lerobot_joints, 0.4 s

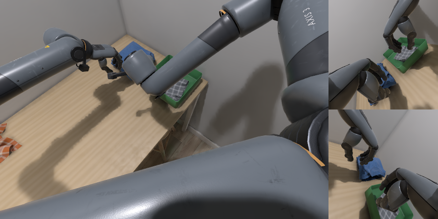R joints 93 46 -112 122 39 -76 126, 528 -44 171, 8 -5 -100, 97 -24 9, 20, tips 17 28 124, 25 65 125, 6 65 125, -14 66 121. L joints 56 55 -64 100 81 -43 -12, 609 72 166, 5 -5 -100, -45 89 -7, 20, tips 17 -28 123, 25 -65 124, 6 -65 125, -14 -65 121. Torso joints 708. Base. Camera 112 -16 663, 44 -12 -89, -26 -96 0
{"right_j1.pos": 93.1, "right_j2.pos": 46.4, "right_j3.pos": -112.4, "right_j4.pos": 122.3, "right_j5.pos": 39.0, "right_j6.pos": -75.5, "right_j7.pos": 126.3, "right_grip.pos": 21, "right_thumb_x.pos": 16.8, "right_thumb_y.pos": 28.1, "right_thumb_z.pos": 123.8, "right_index_x.pos": 25.2, "right_index_y.pos": 65.1, "right_index_z.pos": 124.7, "right_middle_x.pos": 5.6, "right_middle_y.pos": 64.7, "right_middle_z.pos": 124.6, "right_ring_x.pos": -14.2, "right_ring_y.pos": 65.6, "right_ring_z.pos": 120.9, "left_j1.pos": 56.2, "left_j2.pos": 54.7, "left_j3.pos": -64.0, "left_j4.pos": 100.1, "left_j5.pos": 80.7, "left_j6.pos": -43.2, "left_j7.pos": -11.9, "left_grip.pos": 21, "left_thumb_x.pos": 16.8, "left_thumb_y.pos": -28.2, "left_thumb_z.pos": 123.3, "left_index_x.pos": 25.2, "left_index_y.pos": -65.3, "left_index_z.pos": 124.5, "left_middle_x.pos": 5.6, "left_middle_y.pos": -65.0, "left_middle_z.pos": 124.7, "left_ring_x.pos": -14.2, "left_ring_y.pos": -65.4, "left_ring_z.pos": 120.8, "t1.pos": 707.9, "forward.pos": 0.0, "left.pos": 0.0, "turn_left.pos": 0.0}

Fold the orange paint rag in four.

{"right_j1.pos": 93.0, "right_j2.pos": 46.7, "right_j3.pos": -112.5, "right_j4.pos": 122.5, "right_j5.pos": 38.7, "right_j6.pos": -75.4, "right_j7.pos": 126.3, "right_grip.pos": 21, "right_thumb_x.pos": 16.7, "right_thumb_y.pos": 28.2, "right_thumb_z.pos": 123.8, "right_index_x.pos": 25.1, "right_index_y.pos": 65.4, "right_index_z.pos": 124.5, "right_middle_x.pos": 5.6, "right_middle_y.pos": 64.6, "right_middle_z.pos": 124.6, "right_ring_x.pos": -14.5, "right_ring_y.pos": 65.8, "right_ring_z.pos": 120.5, "left_j1.pos": 56.3, "left_j2.pos": 54.5, "left_j3.pos": -64.2, "left_j4.pos": 100.1, "left_j5.pos": 80.4, "left_j6.pos": -43.2, "left_j7.pos": -11.5, "left_grip.pos": 22, "left_thumb_x.pos": 16.8, "left_thumb_y.pos": -28.1, "left_thumb_z.pos": 123.6, "left_index_x.pos": 25.4, "left_index_y.pos": -65.2, "left_index_z.pos": 124.6, "left_middle_x.pos": 5.6, "left_middle_y.pos": -65.8, "left_middle_z.pos": 124.4, "left_ring_x.pos": -14.1, "left_ring_y.pos": -64.7, "left_ring_z.pos": 120.9, "t1.pos": 707.9, "forward.pos": 0.0, "left.pos": 0.0, "turn_left.pos": 8.4}
